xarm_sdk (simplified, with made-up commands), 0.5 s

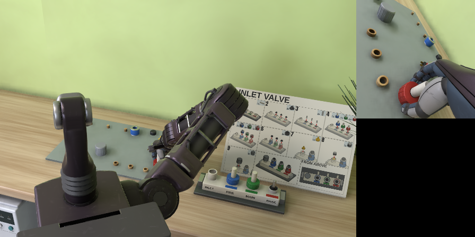R 487 -324 26, 0 0 -100, 100 3 0, 36, tips 13 14 105, 20 63 105, 5 62 106, -8 34 56, -18 32 49. Base. Camera -581 62 877, 79 -33 -51, -36 -93 5
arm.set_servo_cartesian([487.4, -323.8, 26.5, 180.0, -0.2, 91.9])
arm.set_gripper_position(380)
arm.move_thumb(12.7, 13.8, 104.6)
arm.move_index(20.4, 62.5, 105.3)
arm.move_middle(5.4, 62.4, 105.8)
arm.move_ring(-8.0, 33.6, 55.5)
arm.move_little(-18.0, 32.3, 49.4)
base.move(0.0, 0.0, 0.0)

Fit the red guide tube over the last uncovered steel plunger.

arm.set_servo_cartesian([475.6, -337.1, 60.7, 180.0, -0.3, 91.2])
arm.set_gripper_position(193)
arm.move_thumb(14.1, 34.2, 100.1)
arm.move_index(19.2, 53.4, 103.9)
arm.move_middle(5.4, 52.3, 102.7)
arm.move_ring(-8.0, 33.6, 52.5)
arm.move_little(-17.0, 33.3, 47.4)
